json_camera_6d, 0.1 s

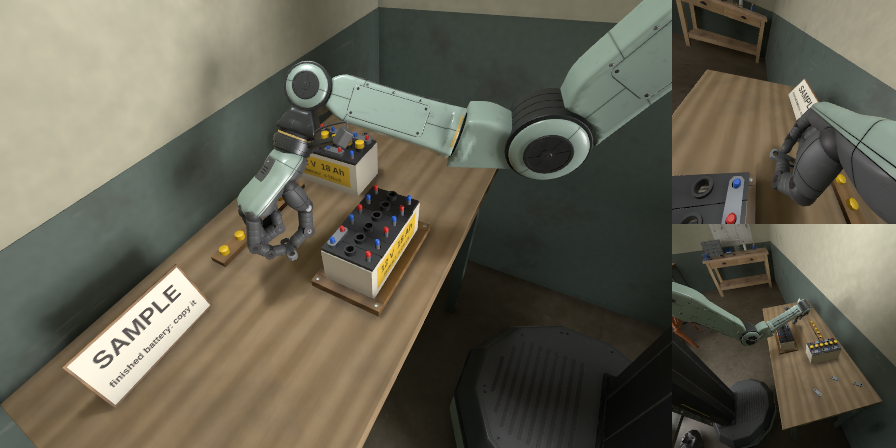R -82 45 622, 23 84 49, -85 41 -32, 3, tips 22 39 129, 25 68 131, 8 53 80, -13 49 71. Base. Camera 539, -9 -71 -70
{"arm": {"position": [-0.082, 0.045, 0.622], "rotation": [0.472, 0.343, -0.812, -0.852, 0.414, -0.320], "gripper": 0.003, "thumb": [0.022, 0.039, 0.129], "index": [0.025, 0.068, 0.131], "middle": [0.008, 0.053, 0.080], "ring": [-0.013, 0.049, 0.071]}, "base": [0.000, 0.000, 0.000]}

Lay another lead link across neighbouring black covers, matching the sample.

{"arm": {"position": [-0.066, 0.023, 0.600], "rotation": [0.368, 0.378, -0.850, -0.907, 0.346, -0.238], "gripper": 0.000, "thumb": [0.023, 0.045, 0.126], "index": [0.026, 0.062, 0.128], "middle": [0.008, 0.053, 0.077], "ring": [-0.013, 0.050, 0.068]}, "base": [0.000, 0.000, 0.000]}
